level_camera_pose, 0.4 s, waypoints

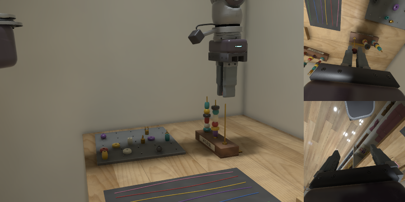R -231 70 127, 0 100 0, 49 0 87, 94. L 175 129 666, -1 100 0, -27 0 96, 17. Base. Camera 291, -1 21 98, 100 4 0
R442517282500600500549500587094 L544532417499600500473500596017 B500500500

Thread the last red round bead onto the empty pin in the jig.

L543534417499600499473500596013
